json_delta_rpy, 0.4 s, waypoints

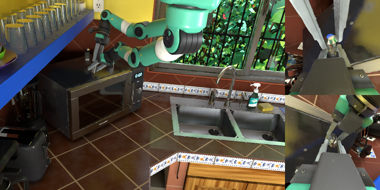R 512 -223 391, 5 45 -89, 15 88 45, 30. L 521 -203 343, 74 -17 -65, -54 -74 -41, 34. Base. Camera -118 1022 908, 24 -86 -46, -95 -31 9

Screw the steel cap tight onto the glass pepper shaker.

{"right": {"position": {"x": 1.0, "y": -1.1, "z": 0.6}, "rotation": {"roll": -6.9, "pitch": 21.4, "yaw": -49.2}, "grip": 0.00}, "left": {"position": {"x": -0.2, "y": 0.6, "z": -1.1}, "rotation": {"roll": -0.1, "pitch": 0.3, "yaw": 0.2}, "grip": 0.00}, "base": {"forward": 0.0, "left": 0.2, "turn_left": 0.0}}
